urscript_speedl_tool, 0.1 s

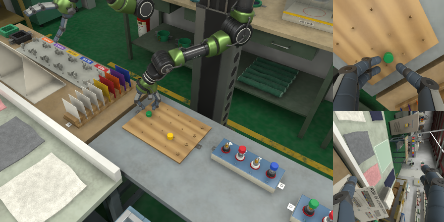R -481 495 994, -71 44 -55, -35 -90 -27, 126, tips 0 -75 146, 12 74 147, -12 74 147. L -93 839 908, 0 100 0, -99 0 -15, 30, tips 0 24 145, 12 -23 147, -12 -23 147. Base. Camera 897, -1 69 72, 100 1 0

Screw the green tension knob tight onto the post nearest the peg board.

speedl(in_tool([0.000, 0.000, 0.000, 0.00, 0.00, 0.00]), a=5) # right
rq_move(0) # right
set_thumb([0.000, 0.000, 0.000]) # right
set_index([0.000, 0.000, 0.000]) # right
set_middle([0.000, 0.000, 0.000]) # right
speedl(in_tool([0.007, 0.012, 0.116, 0.00, 0.00, 0.00]), a=5) # left
rq_move(195) # left
set_thumb([0.000, 0.000, 0.000]) # left
set_index([0.000, 0.000, 0.000]) # left
set_middle([0.000, 0.000, 0.000]) # left
set_base([0.000, 0.000, 0.00])
